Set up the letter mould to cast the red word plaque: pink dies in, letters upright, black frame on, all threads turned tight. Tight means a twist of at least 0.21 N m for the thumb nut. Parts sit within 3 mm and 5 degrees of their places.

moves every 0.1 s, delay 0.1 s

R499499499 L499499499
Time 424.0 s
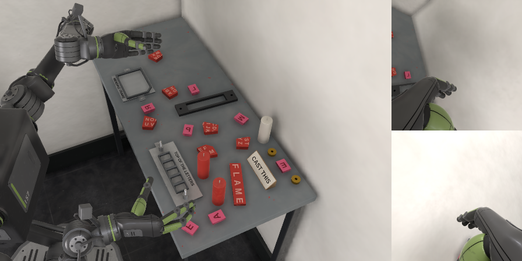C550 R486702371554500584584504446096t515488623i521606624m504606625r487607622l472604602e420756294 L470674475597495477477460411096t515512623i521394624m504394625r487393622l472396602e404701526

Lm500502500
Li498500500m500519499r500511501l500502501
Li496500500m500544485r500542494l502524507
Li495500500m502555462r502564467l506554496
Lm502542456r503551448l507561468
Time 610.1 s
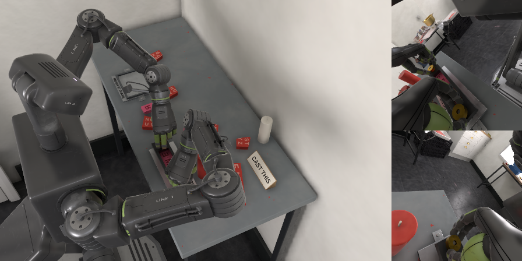C550 R493765413500600499444500417021t515530623i524566625m506565624r490540560l479540554e517697366 L472764460500600500494500600021t516469623i524433625m506434624r490460559l479460554e418701531

R500500497501554500500m499484493l500501498 L500500498501552500500l500499498
R500500498500546500500e499501462 L500500499501545500500t503467485r499499499e539502480
R500500498500525501500 L500499499500524500500
Rr499502499l500501499 Lt502467485r499499499l500499499
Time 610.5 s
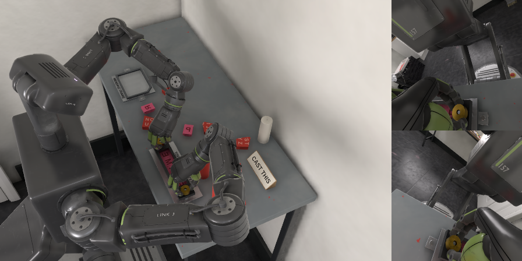C550 R494764412500600500402500479020t514530623i524565625m505565624r490541557l479541552e518698350 L472764460500600500563500578020t517470623i524434625m505435624r490459557l479459552e435705524

hold
L499500500501500500500
Rt504521492i498489496m500490496 Lt500479492i498512496m501509496
Rt501504499i500498499m500498499r500499500 L499499499t500496499i500502499m500502499
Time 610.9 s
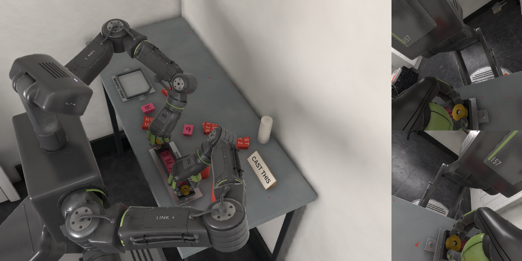C550 R494764412500600500401500485020t514530623i524565625m505565624r490542556l478542551e517698348 L472764460500600499568500574020t517470623i524434625m505435624r490458557l478458551e436705523

Rt500498500i500502500m500502500 Lt500502500i500498500m500498500
R499500499t500497500i500504500m500504500 Lt500503500i500496500m499497500
Rt500493500i500506500m500506500r500500502l500499501 Lt500507500i500494500m500494500r500501502l500501501
Rt501493500i500506500m501507500r500500504l501497503 Lt498507500i500495500m501493500r501502503l501502503
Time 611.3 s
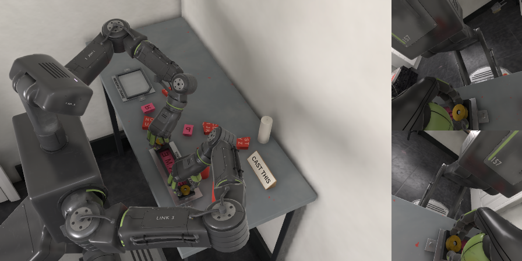C550 R494765412500600500401500485025t513527624i524567625m505568625r490541556l478542551e517698348 L472764460500600500568500574025t517473624i524431625m505433624r490458557l478458551e437704523

R499499499t501495501i499503501m501503501r500501505l501498505 Lt498505501i500498500m501496501r500501506l501502506
Rt501498501r500499506l500499503 Lm501499501l501501504
Rr500500504l500500502 Lr500501503
R499499500i500500499l500500503 L499500499r500500502l500500502
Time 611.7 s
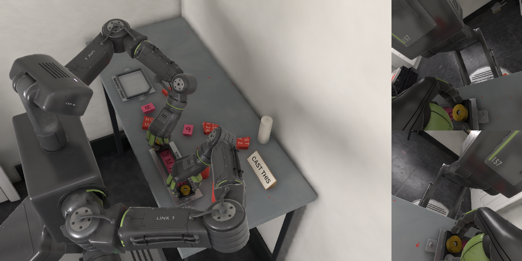C550 R493765412500600500401500485037t514521624i524573626m506573625r490541561l479540555e518699348 L472764459500600500568500574037t515479624i524427625m505427625r490460562l479461556e437704523

R498499500500492499500r500500502 L499500499500492500500r500500502l500501502
R498499500500471499500e501497525 L499499499500472500500r500500502l500500502
R498499500500453500500l500500502 L498499500500455500500r500500502l500500502e462495519
R498499501500446500500r500499501 L498499501500448500500
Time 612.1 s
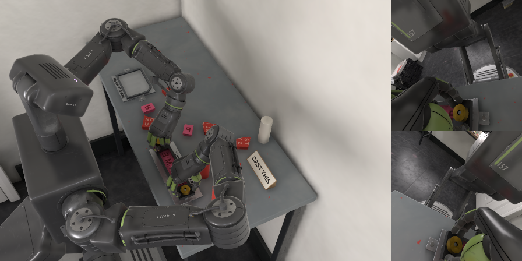C550 R493765412500600500406500467037t514521624i524573625m506572626r490541565l478539558e518698352 L473764459500600500553500585036t515479625i524427625m506428625r490460564l479461558e433704525

R499499501500447500500t501505500i500497501m500496500r500499501l501500501e497499536 L499498501500449499500t500498500m500501500r500499501
R499499500500449500500 L499498500500451499500t501486497i499506499m500506498r500499499l500500499
R500499500500455499500i500496500e495496524 L498498499499457500500t500497500i500502500m500502500r500499500l501500500e468486506
R500499500499473499500t500505499m500497499 L499498498499475500500t501485497i499507499m500507498r500500499l501500499
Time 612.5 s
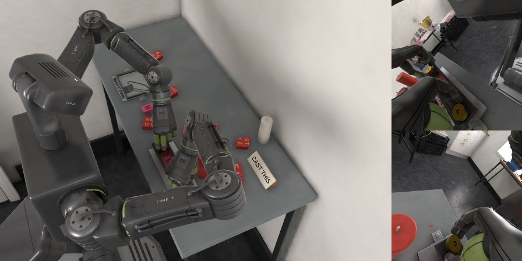C550 R493765412500600500458500409031t515524624i524571626m506570626r490540566l479539559e517698367 L472765460500600501480499598031t516476624i524429625m506430625r490460566l478461559e415701531

Rt500501500m500499500 L500498498499491500500t502477492i499512497m500511496r500500497l501500497
Ri500499500 Lt502476492m500512496
Rt500498500i500495500m500498500 L500499499t503474490i499512497m500512496r500500497
Rm500499500 Lt504469486i498515495m500514494r500500497l500500498
